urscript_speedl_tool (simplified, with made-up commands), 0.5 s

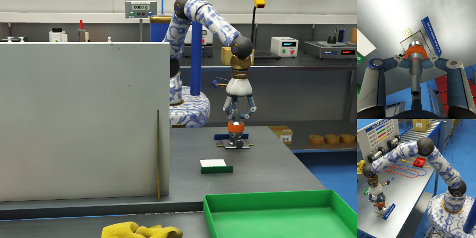R 216 446 1338, 0 100 0, 81 0 59, 19, tips 0 -19 132, 15 9 132, -13 8 132. Base. Camera 1400, 0 32 95, 100 -1 0

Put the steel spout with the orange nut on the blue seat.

speedl(in_tool([-0.001, 0.001, 0.020, 0.00, 0.00, 0.00]), a=5)
rq_move(247)
set_thumb([0.000, 0.000, 0.000])
set_index([0.000, 0.000, 0.000])
set_middle([0.000, 0.000, 0.000])
set_base([0.000, 0.000, 0.000])
